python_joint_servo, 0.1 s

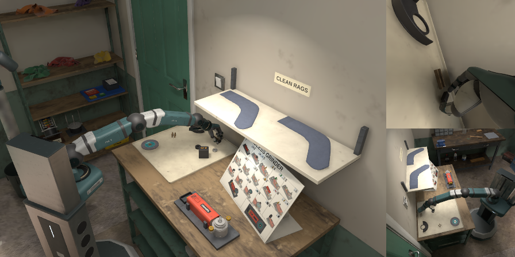R joints 36 71 40 22 -34, 728 -484 21, 1 -42 -91, 98 -16 8, 18, tips 15 24 124, 15 70 126, 6 43 74. Torso joints 577. Base. Camera -799 -1055 1139, 76 37 -54, 42 -91 -2
arm.servo_j([0.620, 1.234, 0.698, 0.381, -0.585])
arm.gripper.move(0.018)
arm.move_thumb(0.015, 0.024, 0.124)
arm.move_index(0.015, 0.070, 0.126)
arm.move_middle(0.006, 0.043, 0.074)
torso.move(0.577)
base.move(0.000, 0.000, 0.000)

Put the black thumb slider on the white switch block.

arm.servo_j([0.620, 1.240, 0.692, 0.381, -0.585])
arm.gripper.move(0.010)
arm.move_thumb(0.015, 0.029, 0.124)
arm.move_index(0.015, 0.064, 0.126)
arm.move_middle(0.006, 0.044, 0.074)
